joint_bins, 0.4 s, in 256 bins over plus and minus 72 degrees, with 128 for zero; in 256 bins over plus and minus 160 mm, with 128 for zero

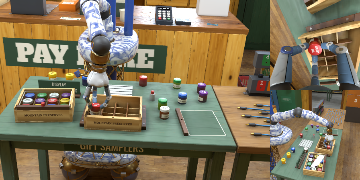R joints 7 63 27 62 -33 59 -112, 676 49 96, 6 -8 -99, -71 70 -10, 38, tips 0 -27 146, 23 14 146, -23 13 146. Torso joints 591. Base. Camera 1914 210 760, -90 0 -43, -2 100 4

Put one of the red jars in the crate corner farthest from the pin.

127 133 127 127 127 124 129 41 128 128 128 128 128 128 128 128 128 128 128 128 128
